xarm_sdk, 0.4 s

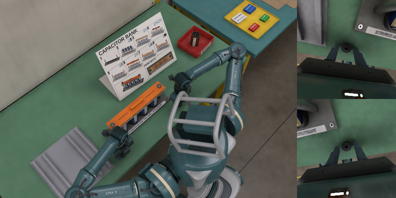R 296 -188 24, -1 -1 -100, 3 -100 0, 46. L 293 207 22, 0 2 -100, 1 -100 -2, 46. Base. Camera -193 475 1394, 39 -35 -85, -69 -72 -1
right.set_servo_cartesian([296.3, -188.0, 23.9, 179.7, 0.6, 1.5])
right.set_gripper_position(353)
left.set_servo_cartesian([293.3, 207.2, 21.8, -179.0, 0.0, 0.6])
left.set_gripper_position(354)
base.move(0.0, 0.0, 0.0)

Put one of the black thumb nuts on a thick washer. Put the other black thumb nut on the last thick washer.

right.set_servo_cartesian([296.3, -188.0, 18.9, 179.8, 0.4, 1.5])
right.set_gripper_position(44)
left.set_servo_cartesian([292.9, 208.0, 16.5, -179.0, 0.0, 0.6])
left.set_gripper_position(45)
base.move(0.1, -0.1, 0.0)
